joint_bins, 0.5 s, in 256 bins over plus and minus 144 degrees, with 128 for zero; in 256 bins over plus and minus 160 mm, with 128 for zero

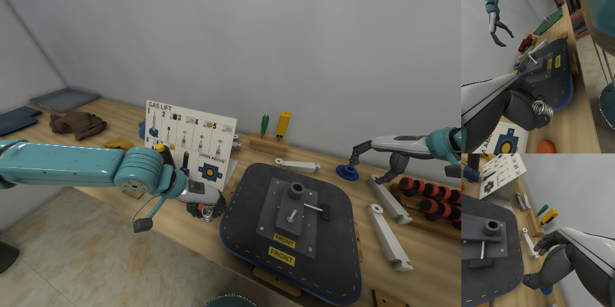R joints 103 91 -89 121 88 -58 8, 440 -375 1011, 0 0 -100, 92 39 0, 54, tips 15 12 124, 24 81 126, 7 82 125. L joints 98 47 -103 132 73 -43 12, 357 66 921, 0 0 -100, -23 97 0, 25, tips 15 -25 124, 24 -65 126, 6 -66 125. Torso joints 280. Base. Camera 162 1 1339, 72 1 -69, 1 -100 0

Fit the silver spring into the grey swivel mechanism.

128 128 128 128 128 128 128 144 128 128 128 128 128 128 128 128 128 128 128 128 128 128 128 127 28 128 128 128 128 128 128 128 128 128 128 62 60 120
